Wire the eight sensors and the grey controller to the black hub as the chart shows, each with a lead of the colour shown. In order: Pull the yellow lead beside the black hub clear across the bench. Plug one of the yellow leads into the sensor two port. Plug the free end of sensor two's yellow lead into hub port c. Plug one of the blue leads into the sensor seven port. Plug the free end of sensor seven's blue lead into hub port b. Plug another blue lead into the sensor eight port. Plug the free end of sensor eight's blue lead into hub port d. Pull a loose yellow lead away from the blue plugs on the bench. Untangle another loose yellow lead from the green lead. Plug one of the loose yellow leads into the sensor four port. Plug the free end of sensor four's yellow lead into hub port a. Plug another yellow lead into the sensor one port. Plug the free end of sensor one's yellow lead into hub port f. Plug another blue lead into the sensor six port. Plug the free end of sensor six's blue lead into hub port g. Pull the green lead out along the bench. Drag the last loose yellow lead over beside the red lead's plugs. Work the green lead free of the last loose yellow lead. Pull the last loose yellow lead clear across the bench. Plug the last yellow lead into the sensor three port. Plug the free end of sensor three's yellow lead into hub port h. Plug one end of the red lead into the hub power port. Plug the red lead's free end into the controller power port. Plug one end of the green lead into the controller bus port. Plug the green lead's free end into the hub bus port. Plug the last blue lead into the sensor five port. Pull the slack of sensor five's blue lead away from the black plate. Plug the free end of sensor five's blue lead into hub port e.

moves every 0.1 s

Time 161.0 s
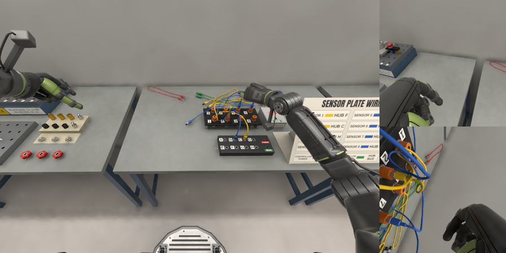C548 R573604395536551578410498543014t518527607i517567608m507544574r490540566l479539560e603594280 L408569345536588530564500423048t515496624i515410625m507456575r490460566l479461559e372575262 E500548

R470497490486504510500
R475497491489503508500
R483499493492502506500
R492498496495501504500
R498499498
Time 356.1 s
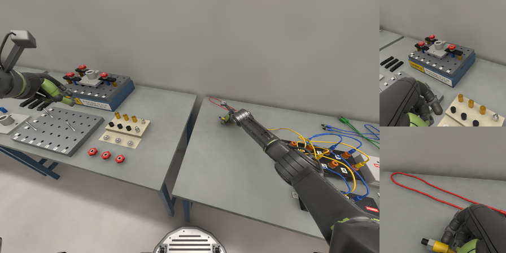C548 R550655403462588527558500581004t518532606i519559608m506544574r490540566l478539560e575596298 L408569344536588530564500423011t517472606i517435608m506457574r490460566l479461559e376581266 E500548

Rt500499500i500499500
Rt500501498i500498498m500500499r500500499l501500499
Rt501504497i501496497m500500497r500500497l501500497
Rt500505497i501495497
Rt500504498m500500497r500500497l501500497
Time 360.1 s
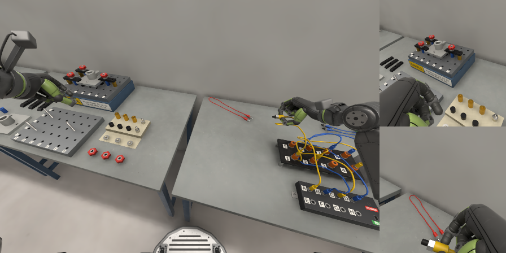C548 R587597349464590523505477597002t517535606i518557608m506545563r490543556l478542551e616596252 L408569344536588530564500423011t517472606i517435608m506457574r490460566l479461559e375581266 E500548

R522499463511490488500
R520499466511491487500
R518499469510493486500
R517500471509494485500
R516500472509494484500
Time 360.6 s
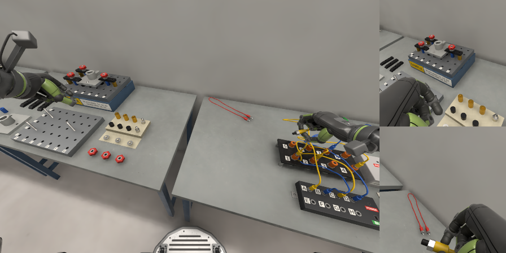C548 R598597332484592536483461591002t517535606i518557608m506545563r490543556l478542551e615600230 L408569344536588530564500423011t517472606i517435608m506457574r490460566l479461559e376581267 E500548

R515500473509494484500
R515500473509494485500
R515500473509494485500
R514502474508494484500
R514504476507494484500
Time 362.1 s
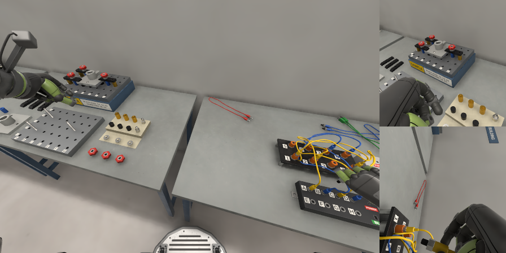C548 R620607297540558571422481559003t518534606i518557608m506545562r490543556l478542551e584610194 L408569344536588530564500423011t517472606i517435608m506457574r490460566l479461559e376581267 E500548

R512513482504494482500
R512516482504494483500
R510527484504495485500
R508537488504496488500
R505535494
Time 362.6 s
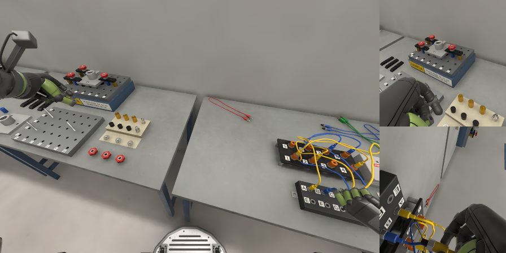C548 R626621288546541579414499551003t518534606i518557608m506545562r490543556l478542551e572614192 L408569344536588530564500423011t517472606i517435608m506457574r490460566l479461559e376581267 E500548

R502528499500499498500
R500515501t501509495i502491495m500500501
Rt501508496i502493496
R500500500
Ri501493496
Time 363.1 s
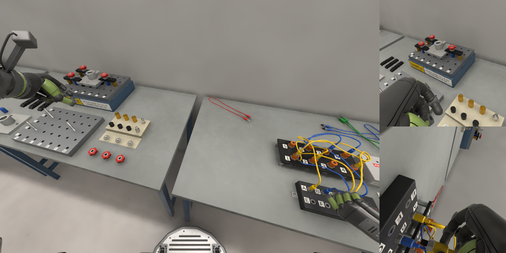C548 R626627288546540579414500551002t518534606i520557608m506545563r490543556l478542551e570616194 L408569344536588530564500423011t517472606i517435608m506457574r490460566l479461559e376581267 E500548

hold
hold
hold
R501500501
hold
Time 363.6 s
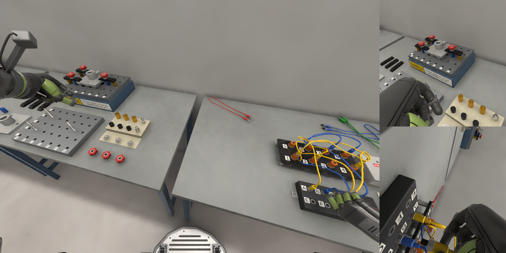C548 R626627288546541579414500551002t518534606i519557608m506545563r490543556l478542551e570615194 L408569344536588530564500423011t517472606i517435608m506457574r490460566l479461559e376581267 E500548

hold
R501499500
hold
R501507500
R501521499
R502526499
R501519500
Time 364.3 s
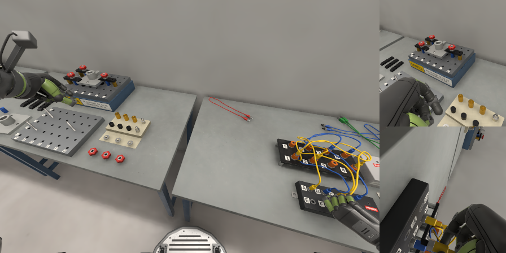C548 R626634288546541579414500551002t518534606i519557608m506545563r490543556l478542551e568617195 L408569344536588530564500423011t517472606i517435608m506457574r490460566l479461559e376581267 E500548

R500510500
R500504500
hold
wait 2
R500501500
R500502500
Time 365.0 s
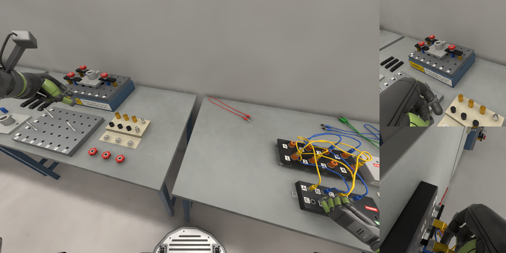C548 R626637288546541579414500550002t518534606i519557608m506545563r490543556l478542551e567618196 L408569344536588530564500423011t517472606i517435608m506457574r490460566l479461559e376581267 E500548

R500503500
R500504500
R500504501
R501504501
R501503500
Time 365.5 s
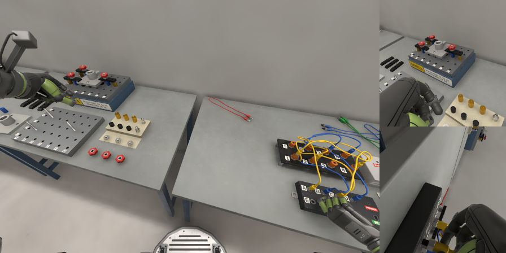C548 R626639288546541579414500550002t518534606i519557608m506545563r490543556l478542551e567618197 L408569344536588530564500423011t517472606i517435608m506457574r490460566l479461559e376581267 E500548

Ri501492496
Rt502510495i502491495
Rt502511494i502489494
Rt502515492i502486492
R501502498t503521487i503480486
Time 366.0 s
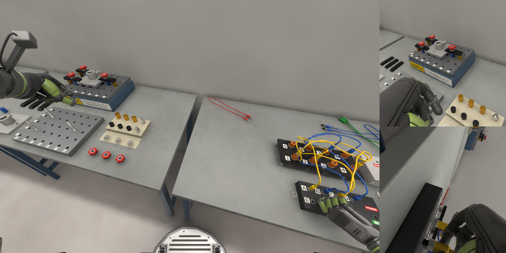C548 R626639288546541579414500550002t518534606i519557608m506545563r490543556l478542551e567618197 L408569344536588530564500423011t517472606i517435608m506457574r490460566l479461559e376581267 E500548

R502502497t504523486i504479485
R502503497
R502504498t504523485
R501506498
R501509499
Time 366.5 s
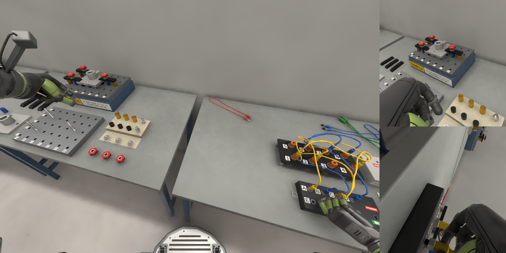C548 R627640288546540579414500550001t518535606i518557608m506545563r490543556l478542551e567618197 L408569344536588530564500423011t517472606i517435608m506457574r490460566l479461559e376581267 E500548

R501511499
R501512499
R502512499
R502510499
hold
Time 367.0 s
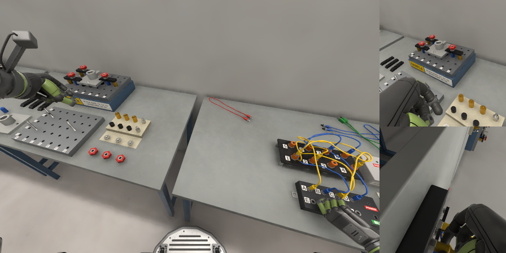C548 R627642288546540579414500550001t517536606i518558608m506545563r490543556l478542551e567619198 L408569344536588530564500423011t517472606i517435608m506457574r490460566l479461559e377581268 E500548

hold
R502505499t502512494i503487493
R501501499t501500500i500499500
Rt500498500i500502500
R502501500t500496501i500504500
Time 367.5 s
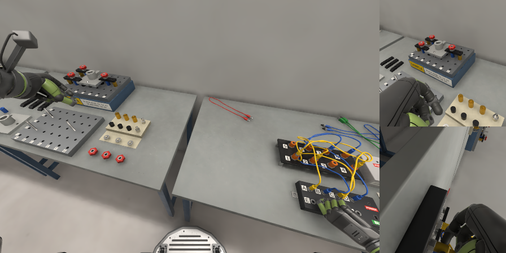C548 R627642287546541579414500550003t517534606i518559609m506545563r490543556l478542551e567618197 L408569344536588530564500423011t517472606i517435608m506457574r490460566l479461559e376581267 E500548

Rt500493501i499507499m500499503r500499502l500499501
R501500500i499506499m500499507r500497503l501497503
Rt500498499m500498507r500498506l500499504
Rt501501499i500501500m500500506r500499504l500499503
R499498498t500495500i499506500m500500504l500499505
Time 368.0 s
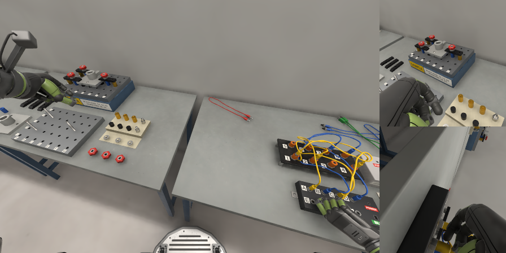C548 R627642287546541579414500550012t517528606i517566608m506543571r490540561l478540555e566618197 L408569344536588530564500423011t517472606i517435608m506457574r490460566l479461559e376581267 E500548

R494490490t499485505i498516506m500500503r500500502
R490480482t498482513i498522517m500500502r500500502l501500504
R489467480t500483516r500500502
R490456483t500490511r500500502
R494449490500501501500t499495504r500500502
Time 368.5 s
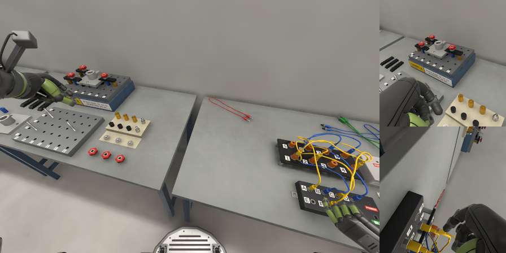C548 R622628279546541579414500551046t516506623i515590624m506544574r490540564l479539560e563613189 L408569344536588530564500423011t517472606i517435608m506457574r490460566l479461559e376581267 E500548

R499448497500504503500t499498501r500500502
R506454506499508507500
R510460514499511511500
R512467517499513513500
R512472517498514513500
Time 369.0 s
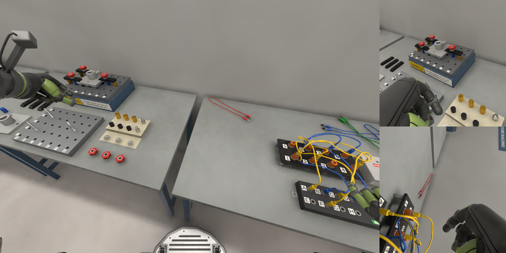C548 R625604283552550570424489564048t515504624i515590625m506544574r490540566l479540560e573607185 L408569344536588530564500423011t517472606i517435608m506457574r490460566l479461559e376581267 E500548

R513474517498514513500
R513474517499514512500
R512474517499515512500
R512474517498515513500
R513473517498514513500
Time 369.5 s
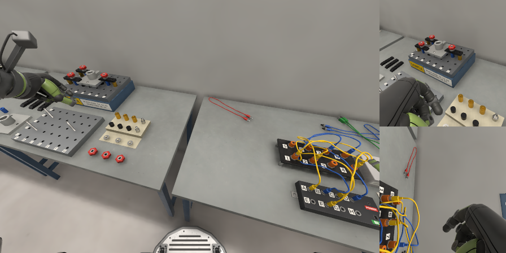C548 R632591292555564553448476582048t515504624i515590625m506544574r490540566l479540560e592601189 L408569344536588530564500423011t517472606i517435608m506457574r490460566l479461559e376581267 E500548

R513473517498514513500
R513474516498514513500
R513474516499515512500
R513474517499515512500
R513473517498514512500
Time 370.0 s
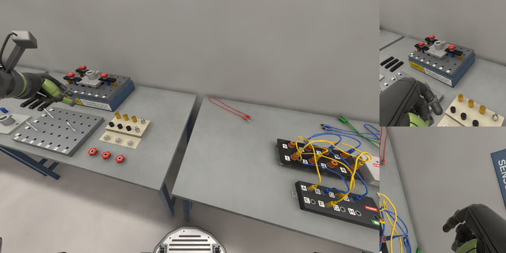C548 R639577300550578537479469593048t515504624i515590625m506544574r490540566l479540560e612590202 L408569344536588530564500423011t517472606i517435608m506457574r490460566l479461559e376581267 E500548

R513473516498514512500
R513474516498514512500
R510479513499511510500
R507485509499508507500
R503491504
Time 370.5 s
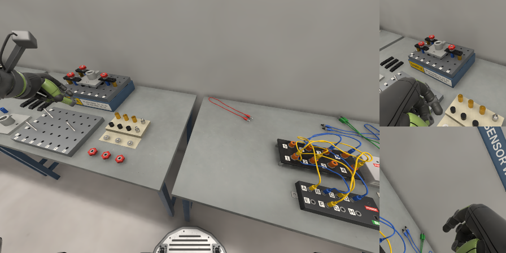C548 R645565307540588525506470595048t515504624i515590625m506544574r490540566l479540560e624577215 L408569344536588530564500423011t517472606i517435608m506457574r490460566l479461559e375581267 E500548

hold
hold
hold
hold
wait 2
R499500499
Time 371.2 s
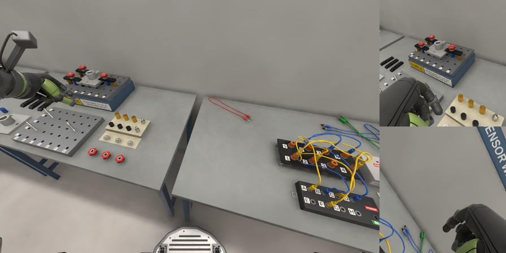C548 R645565308540588525506470595048t515504624i515590625m506544574r490540566l479540560e624577215 L408569344536588530564500423011t517472606i517435608m506457574r490460566l479461559e376581267 E500548

hold
R499499499
hold
hold
B500498501
B500490505
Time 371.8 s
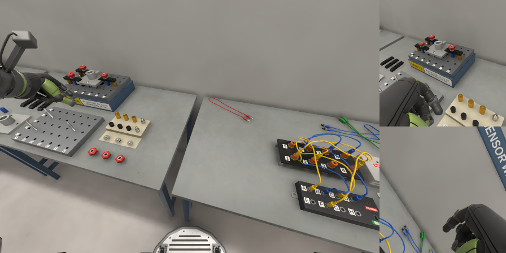C548 R645565308540588525506470595048t515504624i515590625m506544574r490540566l479540560e625577215 L408569344536588530564500423011t517472606i517435608m506457574r490460566l479461559e376581267 E500548

B500480510
B499470516
R507503500500501501500 B499460520
B500452524
R502500499 B500447527
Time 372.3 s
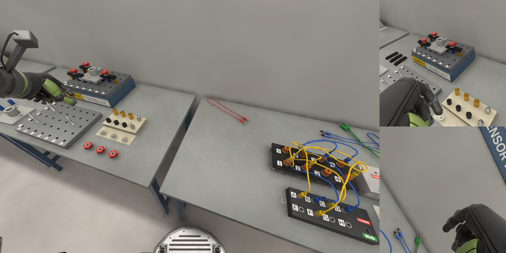C548 R645565308540588524507470595048t515504624i515590625m506544574r490540566l479540560e622577214 L409568344536588530564500423011t517472606i517435608m506457574r490460566l479461559e374581269 E500548

B500444529
B500442530
B500442530
B500444529
B500448527
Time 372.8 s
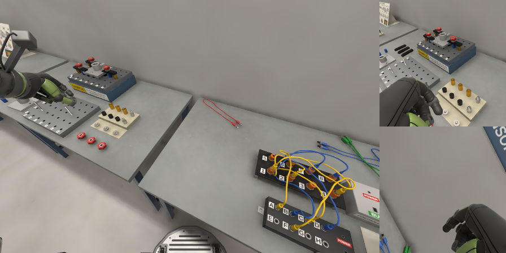C548 R645565308540588524507470595048t515504624i515590625m506544574r490540566l479540560e621577214 L408568344536588530564500423011t517472606i517435608m506457574r490460566l479461559e373581269 E500548

B500453524
B500461520
B500470515
B500480510
B500490505
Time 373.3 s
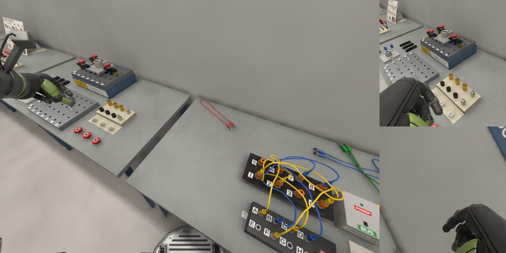C548 R644565308540589524507471595048t515504624i515590625m506544574r490540566l479540560e622576215 L407568344536588530564500423011t517472606i517435608m506457574r490460566l479461559e373581267 E500548

hold
hold
hold
hold
hold
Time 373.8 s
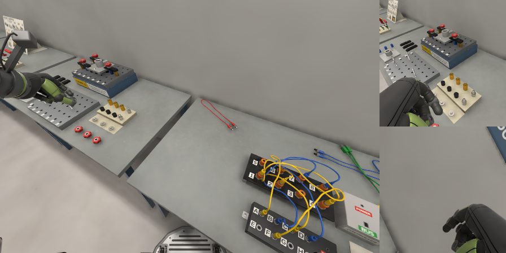C548 R645565308540588524507471595048t515504624i515590625m506544574r490540566l479540560e625577215 L408569344536588530564500423011t517472606i517435608m506457574r490460566l479461559e376581267 E500548

hold
hold
hold
hold
Re500504504
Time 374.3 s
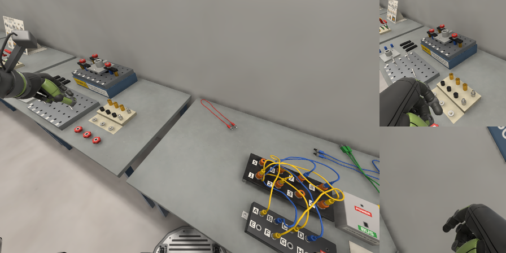C548 R645565308540588524507471595048t515504624i515590625m506544574r490540566l479540560e625577215 L408569344536588530564500423011t517472606i517435608m506457574r490460566l479461559e376581267 E500548

Re499511511
Re498516515
Re497516517
Re497515517
Re497514518
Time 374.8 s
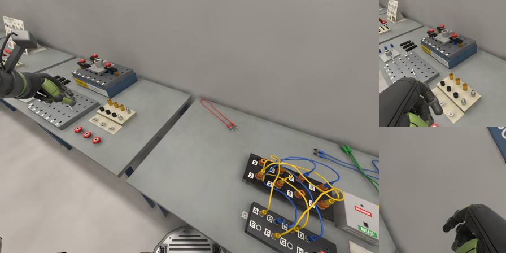C548 R645565308540589524507471595048t515504624i515590625m506544574r490540566l479540560e623584223 L408569344536588530564500423011t517472606i517435608m506457574r490460566l479461559e375581267 E500548

Re496514519
R500498500e496512520
Re495513521
Re494513522
Re493513523
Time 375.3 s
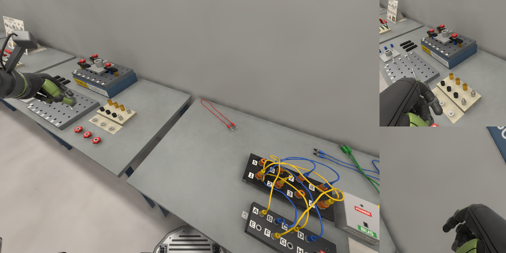C548 R645565308539589524508471595048t515504624i515590625m506544574r490540566l479540560e621592234 L408569344536588530564500423011t517472606i517435608m506457574r490460566l479461559e376581267 E500548

Re494510522
hold
Re498503506
hold
hold
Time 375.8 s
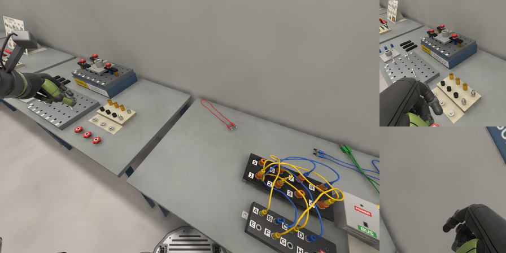C548 R645565308539589524508471595048t515504624i515590625m506544574r490540566l479540560e619595241 L408569344536588530564500423011t517472606i517435608m506457574r490460566l479461559e376581267 E500548

hold
R496511506500501502500
R492523512501503506500
R489534517501504509500
R489541521500504511500
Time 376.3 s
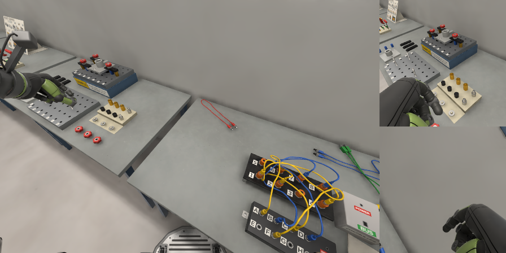C548 R641576313532592523514471595048t515504624i515590625m506544574r490540566l479540560e616600241 L408569344536588530564500423011t517472606i517435608m506457574r490460566l479461559e377581268 E500548

R492546524500505512500
R495545523501506513500
R499543520502507514500
R503541518502507515500
R507538517501507516500
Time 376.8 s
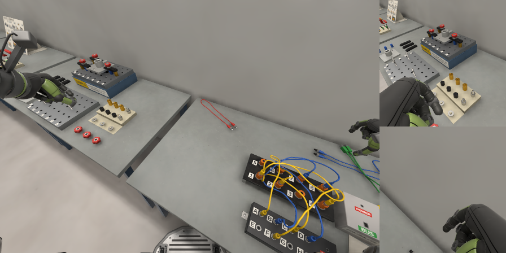C548 R639601324509597522533476591048t515504624i515590625m506544574r490540566l479540560e605610242 L408569344536588530564500423011t517472606i517435608m506457574r490460566l479461559e376581267 E500548

R512537516501507515500
R514537516502507515500
R515537516501508516500
R520533515501508516500
R526529515501507515500
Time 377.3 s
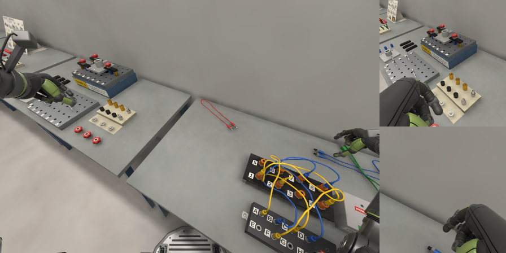C548 R647621333483596524551488585048t515504624i515590625m506544574r490540566l479540560e601613249 L408569344536588530564500423011t517472606i517435608m506457574r490460566l479461559e376581267 E500548

R535523514502507514500
R541519514502508514500
R539523513501507513500
R532528511501506510500
R517527507501504505500
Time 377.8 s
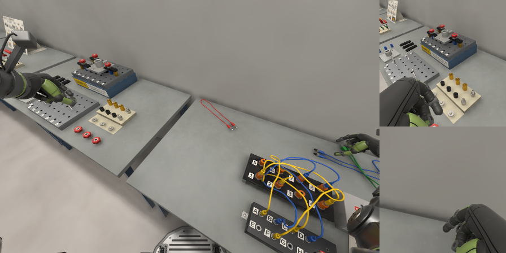C548 R664636341463588529562500578048t515504624i515590625m506544574r490540566l479540560e608602262 L408569344536588530564500423011t517472606i517435608m506457574r490460566l479461559e375581266 E500548

R503521504
R498511501
R499502499500500499500
hold
hold
hold
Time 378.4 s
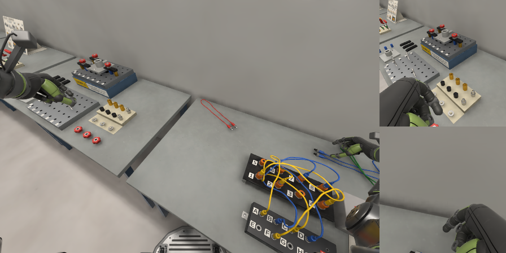C548 R664640342464588529562500578048t515504624i515590625m506544574r490540566l479540560e608601263 L408569344536588530564500423011t517472606i517435608m506457574r490460566l479461559e375581266 E500548

hold
hold
R500498499
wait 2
R499498499
hold
R503502502
R510507507
R512510509500499500500
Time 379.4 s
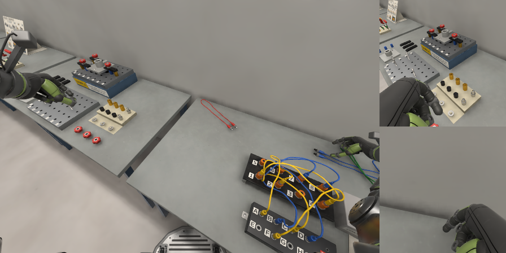C548 R667643344463588529562500578048t515504624i515590625m506544574r490540566l479540560e609598266 L408569344536588530564500423011t517472606i517435608m506457574r490460566l479461559e376581267 E500548

R509512506
R507512504
R506512503
R503508502500500500500
R500503500
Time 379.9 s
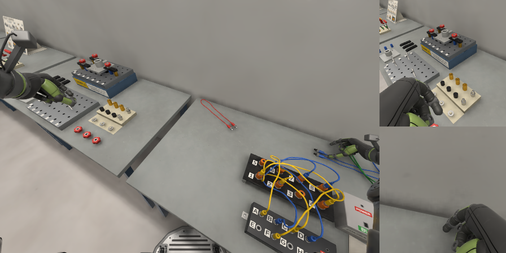C548 R670649346462588529561500579048t515504624i515590625m506544574r490540566l479540560e615583274 L408569344536588530564500423011t517472606i517435608m506457574r490460566l479461559e375581266 E500548

hold
R499499499
hold
hold
R496501500e495513497
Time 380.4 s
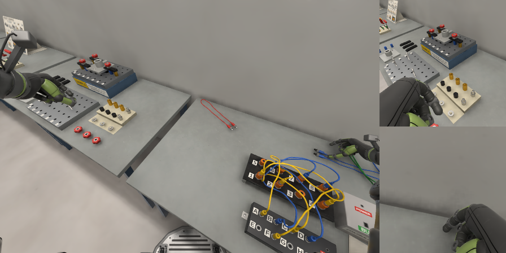C548 R670649346463588529561500579048t515504624i515590625m506544574r490540566l479540560e615582274 L408569344536588530564500423011t517472606i517435608m506457574r490460566l479461559e375581266 E500548

R492503500501499500500e491523495
R490502500
R492500500
R492500497
R492499494
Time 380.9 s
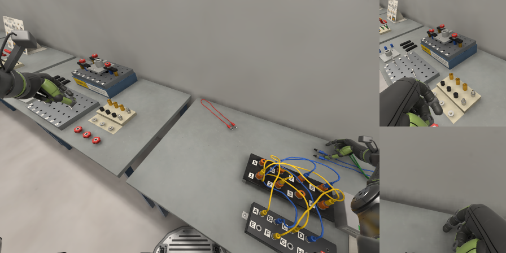C548 R666651346463588529561500580048t515504624i515590625m506544574r490540566l479540560e610593271 L408569344536588530564500423011t517472606i517435608m506457574r490460566l479461559e375581266 E500548

R493499499
R496498506500500500500
R495498509
R493498506
R492498501
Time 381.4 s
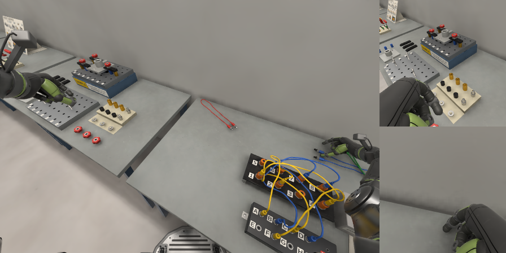C548 R663651348463588529561500580048t515504624i515590625m506544574r490540566l479540560e608596271 L408569344536588530564500423011t517472606i517435608m506457574r490460566l479461559e375581266 E500548

R493498495
R494498492
R494498493
R497497496
R500497499
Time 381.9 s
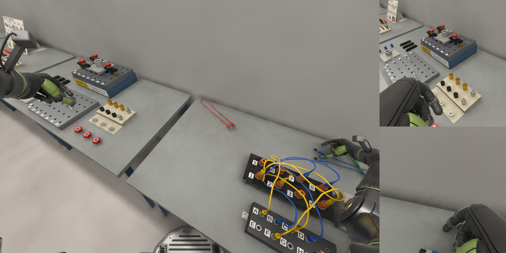C548 R661650346463588529561500579048t515504624i515590625m506544574r490540566l479540560e606601267 L408569344536588530564500423011t517472606i517435608m506457574r490460566l479461559e375581267 E500548

hold
hold
hold
R498499495500499500500t500501498i500497495
R497499491t501508492i501488483
